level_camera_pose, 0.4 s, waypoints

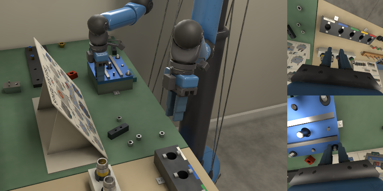R -144 773 1219, 0 100 0, 36 0 -93, 22. L 110 608 778, -9 96 -25, 48 -18 -86, 24. Base. Camera 1711, 2 58 82, 100 -4 0
R464693555500600500536500407022 L527652444491596475548482414024 B500500500

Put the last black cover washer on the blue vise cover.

R464693555500600500536500407032
